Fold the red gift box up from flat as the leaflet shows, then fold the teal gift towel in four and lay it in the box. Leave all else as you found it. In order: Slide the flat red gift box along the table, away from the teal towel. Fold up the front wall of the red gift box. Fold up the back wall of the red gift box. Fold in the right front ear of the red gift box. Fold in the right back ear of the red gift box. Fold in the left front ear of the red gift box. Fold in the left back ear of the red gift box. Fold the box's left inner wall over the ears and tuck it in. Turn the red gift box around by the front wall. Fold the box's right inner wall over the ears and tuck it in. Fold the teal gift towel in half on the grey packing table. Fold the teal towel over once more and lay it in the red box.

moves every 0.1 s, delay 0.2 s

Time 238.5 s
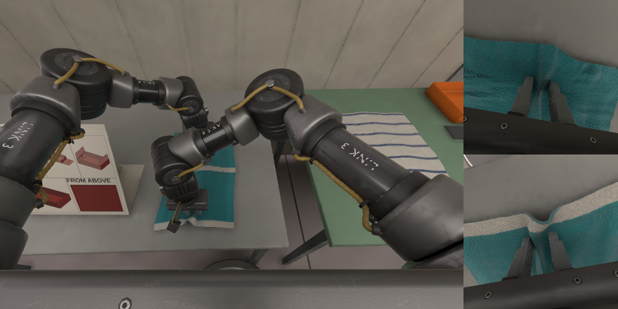C555 R471661304500600500400500500025e522564320 L472661378500595531600500501024e428560331 E500555

hold
hold
R501503500500500500497 L499502500500500500497
R500503500500500500492 L499502500500500500493
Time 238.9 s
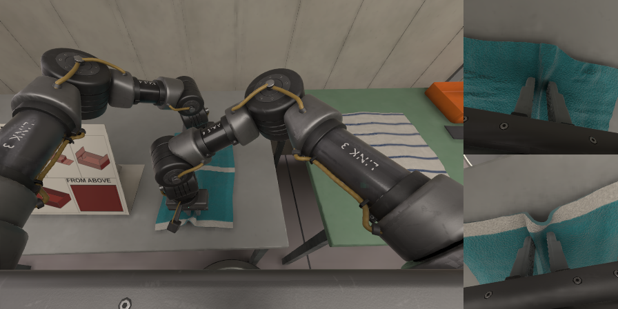C555 R471661304500600500400500500020e522564320 L472661378499595531600501501019e429560331 E500555

hold
hold
hold
R500503500500500500495 L499503501500500500496
hold
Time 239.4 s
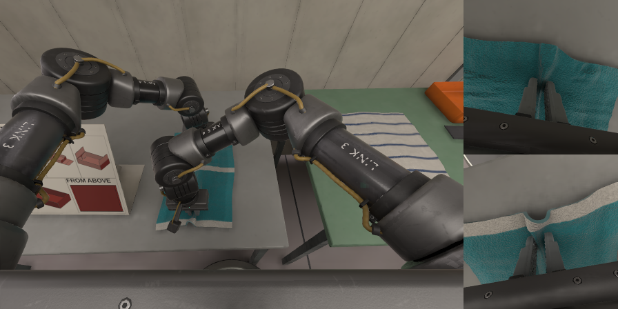C555 R471661304500600500400500500013e522564320 L472660378499595531600501501013e428560331 E500555

L499502500499500500497
hold
R500502500499500500495
R500502500499500500495 L499502500500500500500
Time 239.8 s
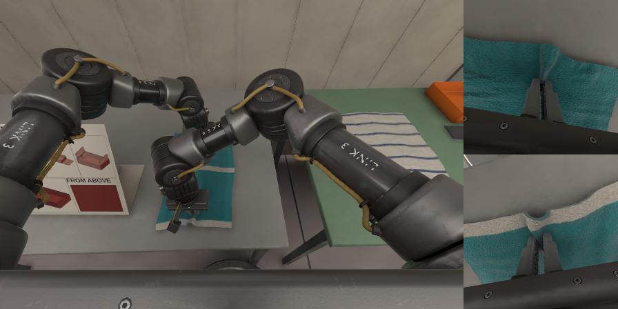C555 R471661304500600500400500500009e522564320 L472661378499595531600501500005e428560331 E500555

hold
L499502500500500500490
hold
hold
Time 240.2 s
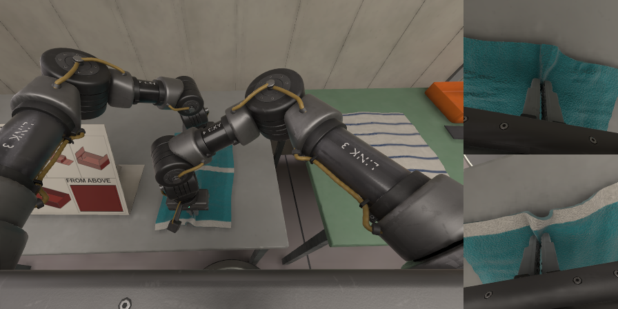C555 R471661304500600500400500500005e522564320 L472661378499595531600501500004e428560331 E500555

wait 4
R499498500 L499498500
R499494500 L499494500
R499491500 L500490500
R500488499 L500487499
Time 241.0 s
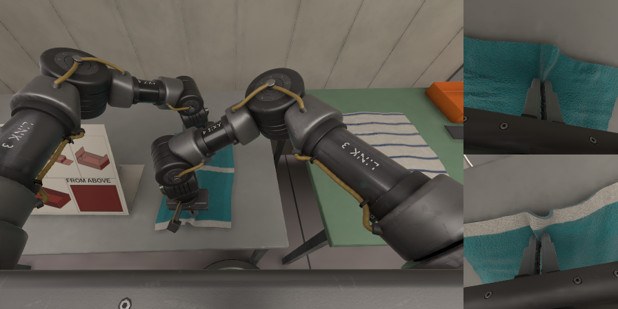C555 R471660303500600500400500500005e522563319 L472660377499595531600501500004e428560330 E500555

R501482497 L501482498
R501477496500500500490 L500477497
R500473496 L500473496
R500473496 L500472496
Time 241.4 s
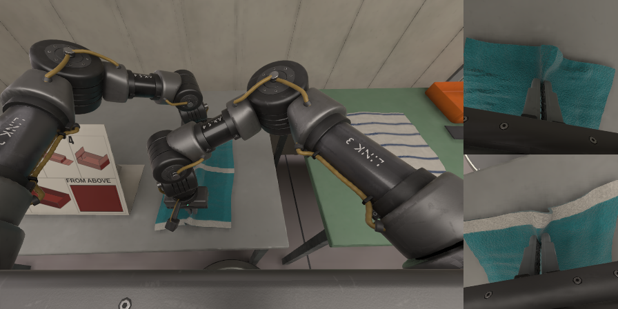C555 R471655303500600500400500500005e523560320 L472655377499595531600501500004e427557330 E500555

R501472496 L500473496
R501473496 L501473496
R501473496e499472499 L500473496
R500473496e496467496 L500473496
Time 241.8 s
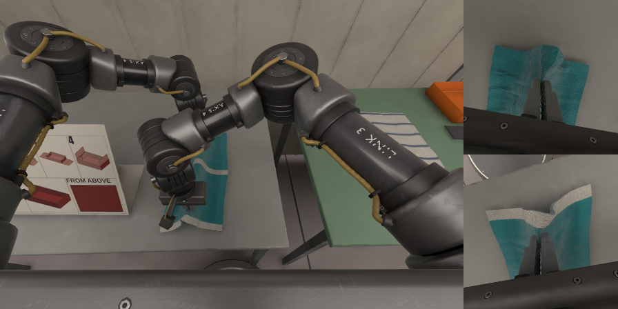C555 R471645301500600500400500500004e524553321 L472644376499595531600501500004e425550330 E500555

R500473495e499468497 L500472496
R500473495 L500473495
R501472496 L500472496
R501474497e501476496 L501474497e498479497
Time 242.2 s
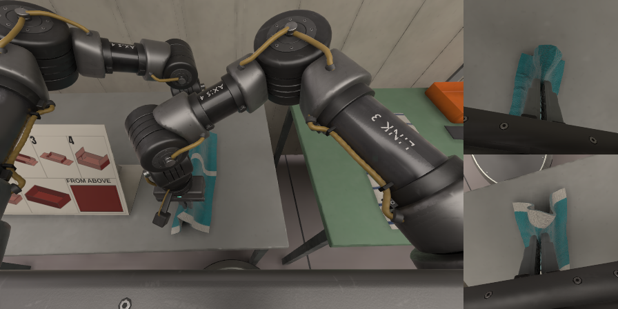C555 R471635300500600500400500500004e523542320 L472634374499595531600501500004e423542330 E500555

R501483497 L501483497
hold
hold
hold
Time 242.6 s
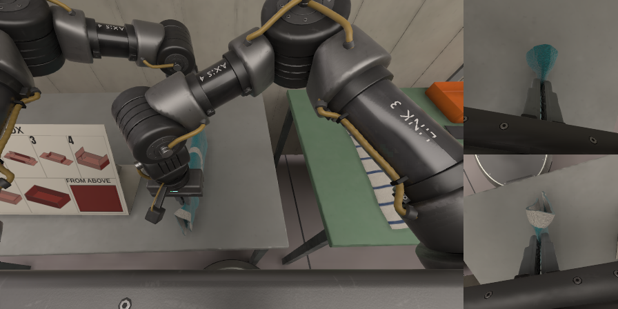C555 R471626299500600500400500500004e524534319 L472625373499595531600501501004e422535329 E500555

hold
R500500500 L500500500
hold
hold
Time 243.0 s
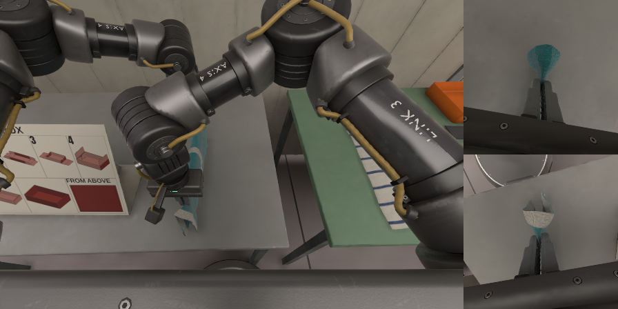C555 R471626299500600500400500500004e524534319 L472625373499595531600501500004e422535328 E500555

hold
hold
hold
hold
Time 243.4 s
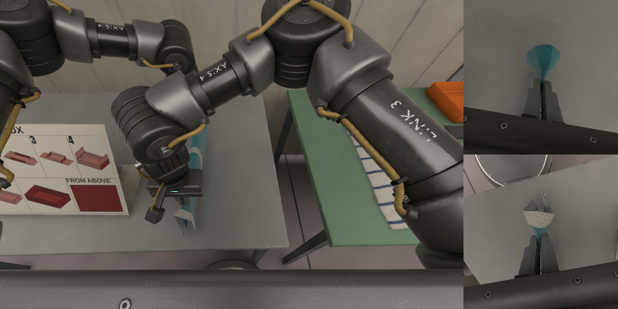C555 R471626299500600500400500500004e524534319 L472625373499595531600501500004e422535328 E500555

hold
hold
hold
hold
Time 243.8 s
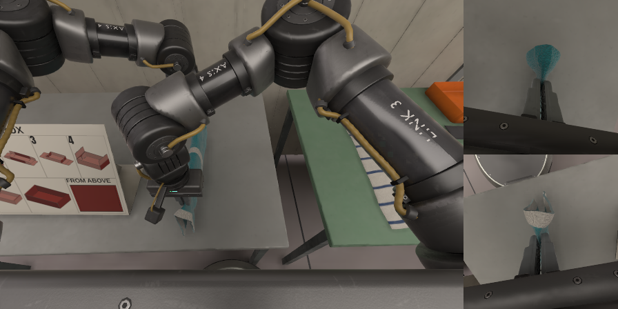C555 R471626299500600500400500500004e524534319 L472625373499595531600501500004e422535329 E500555

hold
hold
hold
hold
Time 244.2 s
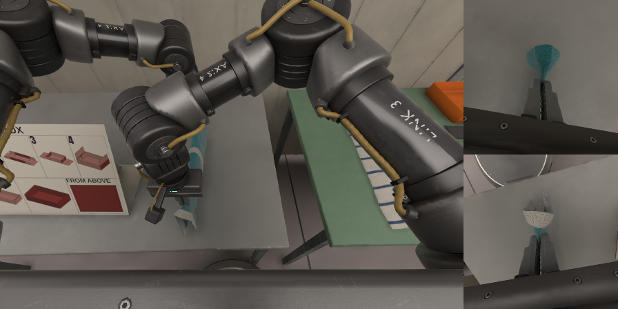C555 R471626299500600500400500500004e524534319 L472625373499595531600501500004e422535328 E500555

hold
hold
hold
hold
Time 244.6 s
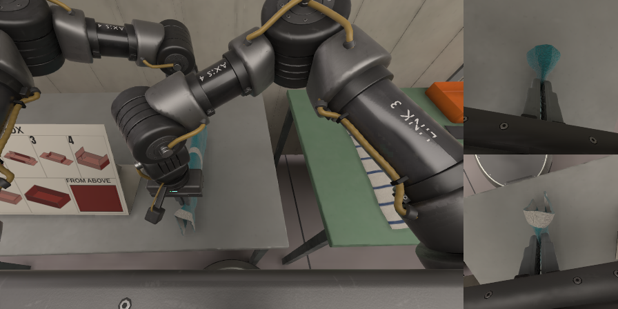C555 R471626299500600500400500500004e524534319 L472625373499595531600501500004e422535328 E500555

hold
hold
R508501500 L508501500
R516503500500500501500 L517503500500500501500
R522504500500500502500 L523504500
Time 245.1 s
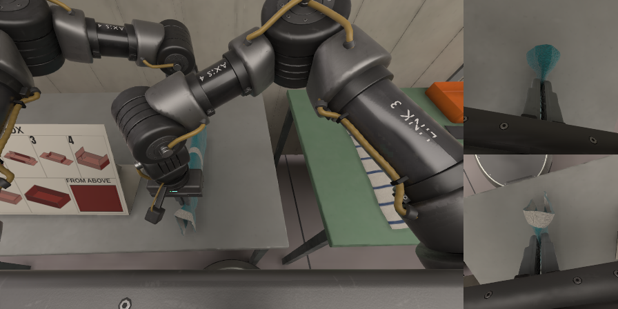C555 R471626299500600500400500500004e525534319 L472626373499595531600501500004e422535329 E500555

R525504501500500503500 L524504501
R525508501500500503500 L525509501500500501500
R525514501500500503500 L526514501500500502500
R526518500500500503500 L527518500
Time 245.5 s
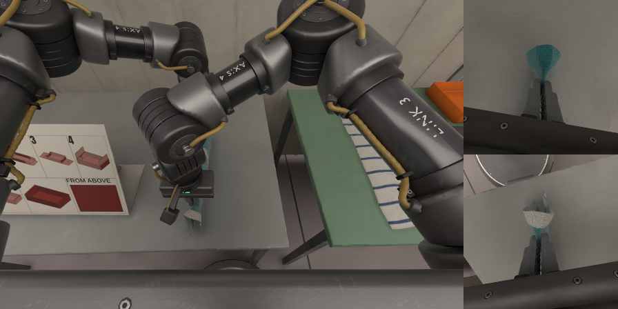C555 R479628299497600500400497500004e533536324 L480627373498595530600502500004e431537330 E500555

R528519500500500504500 L528518501501500502500
R529522500500500505500 L529523500501500502500
R529526500500500505500 L530526500501500503500
R530529500499500505500 L531529500
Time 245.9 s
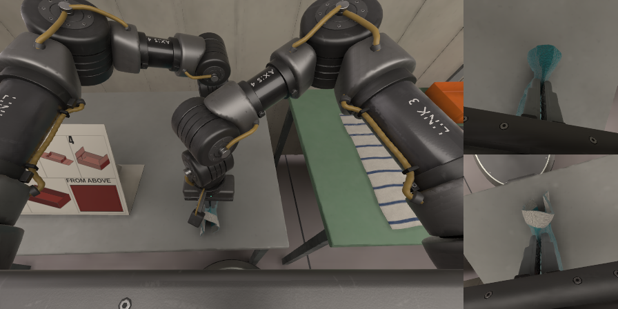C555 R490634299492600500400492500004e544542328 L490634373496595531600504500004e445543330 E500555

R529528501500500505500e536525507 L530528501500500502500
R527527501500500505500 L527527501500500502500
R523525501500500504500 L524525500
R521524500500500504500 L522524500501500502500
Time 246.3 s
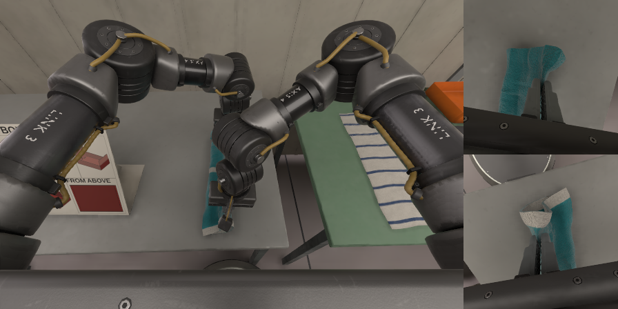C555 R499644299486599500401486500004e555550330 L500643373493595531600507501004e456550329 E500555

R520523500500500504500 L521522501500500502500e532527487
R517517500 L517517501500500502500e527525488
R513512500500500502500 L512512500
R509508500 L509508500
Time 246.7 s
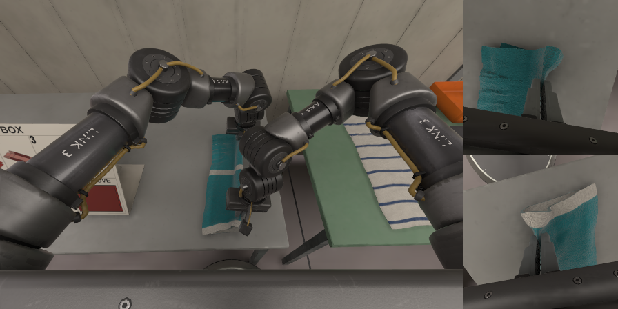C555 R508653299481598500402481500004e568560330 L509652374491595531600510501004e469559325 E500555

R507507500 L507507499
R505504500 L505504500
hold
hold
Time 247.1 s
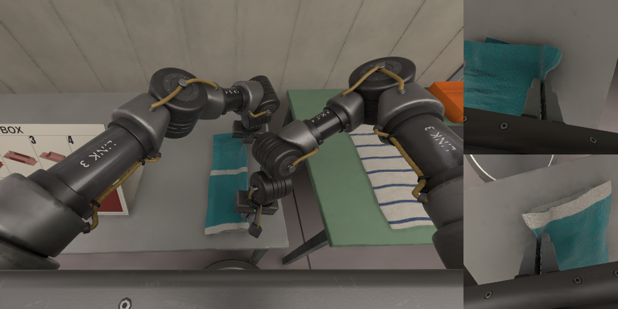C555 R512657299480598500402480500004e574564330 L514657374490595530599510501004e475565321 E500555

hold
hold
hold
R500500500
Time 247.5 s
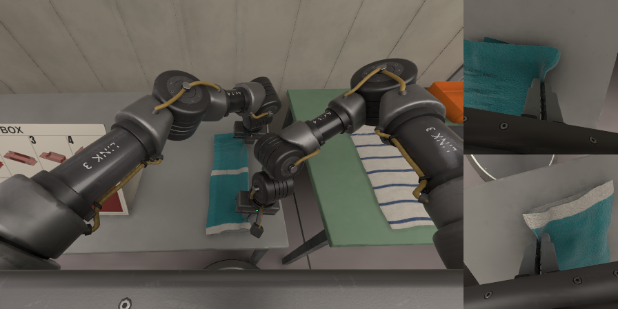C555 R513658299480598500402480500004e575565330 L514657374490595531599510501004e476565321 E500555

L500502500
L500502500
hold
hold
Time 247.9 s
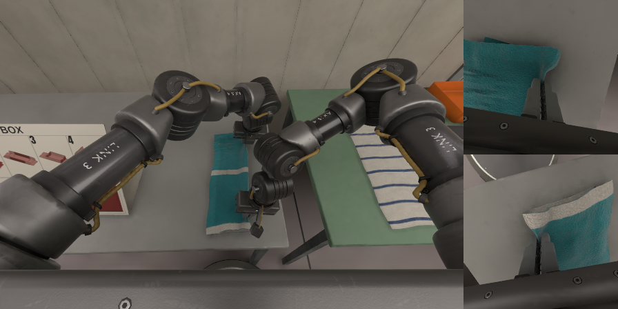C555 R513658299480598500402480500004e575565330 L514657374490595531599510501004e476566321 E500555

R501502500500500503500 L501502500
R501503500500500505500 L502503500
R502503500500500506500 L502505500
R503502500500500505500 L503504500
R504502500500500505500 L504503500
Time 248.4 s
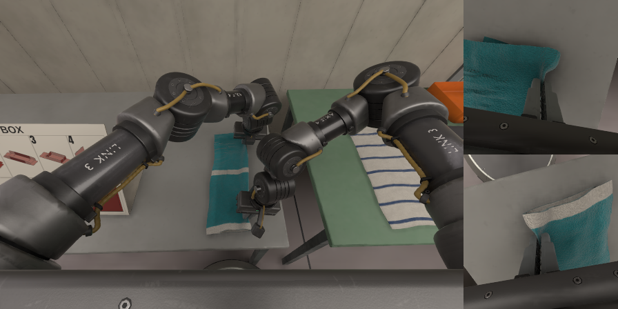C555 R513658299476597500403476500004e580567329 L514658374490595531599510501004e477567320 E500555

R505501500500500505500 L505501500
R506500501500500506500 L507500500e507510494
R506500501500500506500 L506500500e505514495
R505500500 L503502499500500501500e503512495
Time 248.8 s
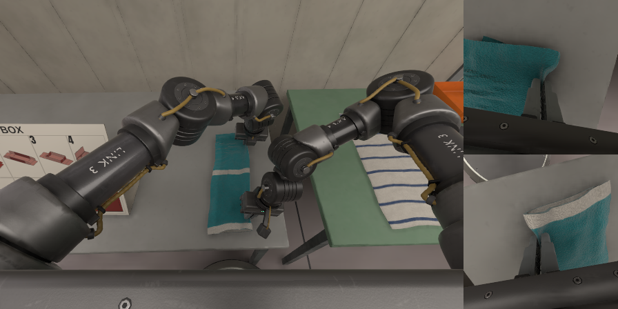C555 R515659300470595500405470500004e588570326 L516659374490595531599510501004e480568319 E500555

hold
hold
R499500500 L499500500
hold
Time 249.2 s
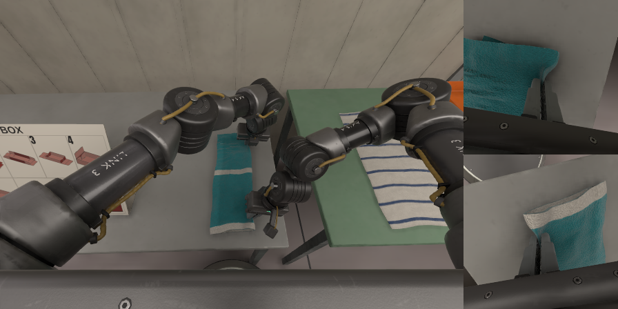C555 R516659300466594500406466500004e592571325 L517659374489595531599511501004e480571318 E500555

hold
R501495500500500499500 L500495500
R501490500500500497500 L501488500500500499500
R501485500500500495500 L501483500500500498500
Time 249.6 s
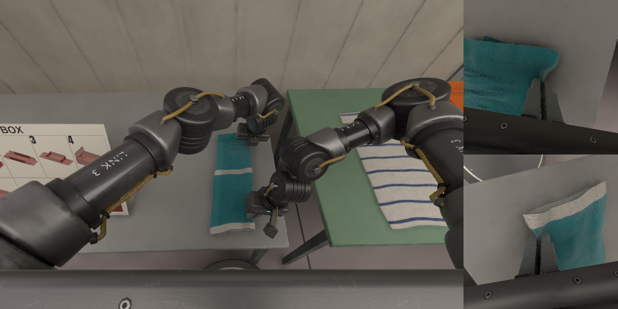C555 R516659300466594500406466500004e592571325 L517659374489595531599511500004e480571318 E500555

R501484499500500494500 L501482500500500498500
R502476499500500492500 L501475500500500498500
R504467499500499490500 L503466500500500497500
R505459500500499488500 L502458500500500496500
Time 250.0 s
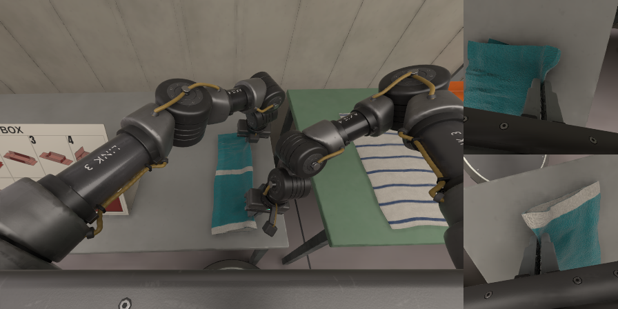C555 R517653299472596500404472500004e585562328 L518653374491595531600509500004e477566321 E500555

R505458500500500487500e460439502 L502457500500500496500
R504459500500500487500 L501458500500500496500
R504462500500500489500 L503462500
R505464499500500491500e488474496 L502464500500500498500e494470502
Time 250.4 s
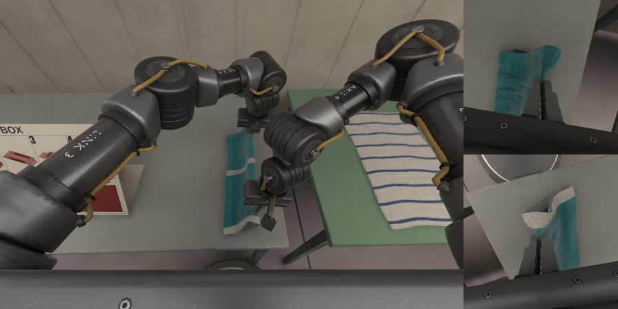C555 R519638300487599500401487500004e572540330 L519638374496595531600504500004e470556324 E500555

R504465500500500492500e487459491 L504465500500500498500e497465500
R503475500 L502474500500500498500e497471500
R500486500500500497500 L500486499e496485500
R498494498 L497494500
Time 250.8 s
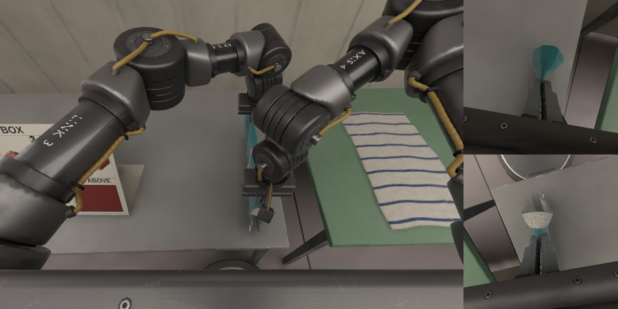C555 R520625300498600500400498500004e566525327 L519624374499595531600501500004e468545325 E500555

R498497501 L498497501
R494502501 L494502501e494496502
R489506500500500499500 L489505500e487497504
R483508498 L484508499500500499500e481499506
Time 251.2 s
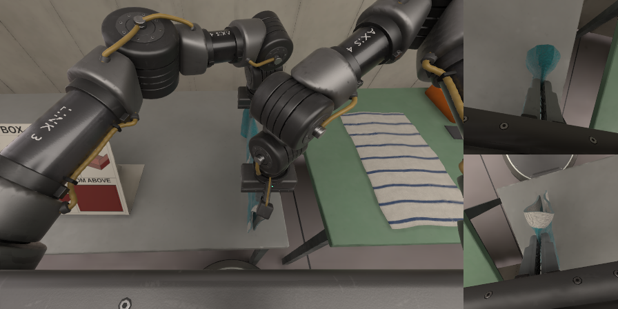C555 R520622300500600500400500500004e566524326 L519622374499595531600501500004e467543325 E500555

R481510499500500498500 L481510499
R479513499 L479514500500500498500
R478518500500500498500 L477518500500500498500
R476521499 L477521499500500498500
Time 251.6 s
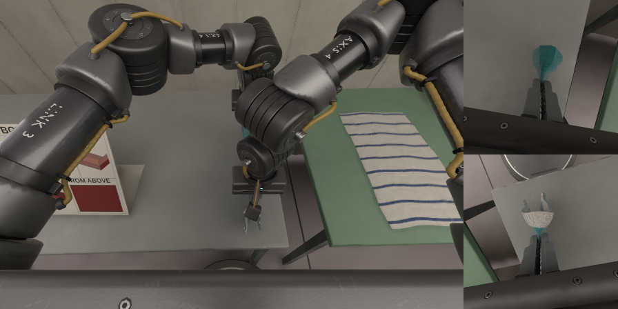C555 R514625300501600500400501500004e557527327 L513625374500595531600500500004e460544328 E500555

R475522499500499498500 L476522499500500498500
R475524499500500498500 L474524499500500497500
R475527499500500497500 L474528499500500497500
R474529499501500497500 L474530499500500497500
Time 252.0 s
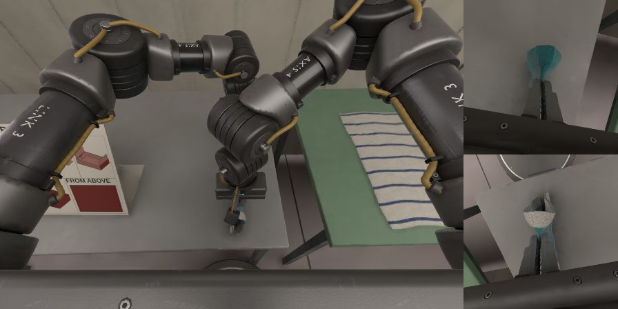C555 R505633299503600500400503499004e546535327 L504633374502595531600497500004e448549330 E500555

R474530499501500497500 L474530499500500497500
R475529499501500498500 L475528500500500497500
R477527499500500498500 L477527499500500497500
R479525500500500498500e480531493 L479526500
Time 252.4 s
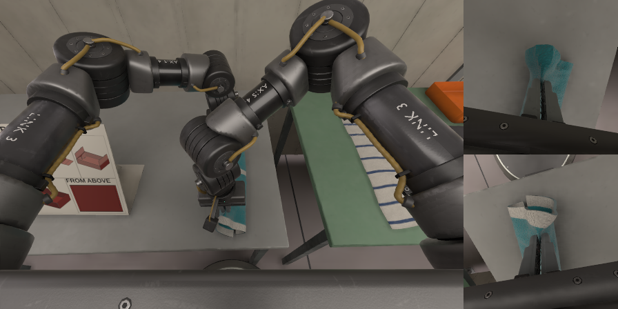C555 R495645299507600500400507500004e533545325 L494644373506595531600494501004e436556331 E500555

R480524500500500498500 L480525499500500498500
R483520499 L483520500
R486514499 L486514499
R489509499 L489509499500500499500
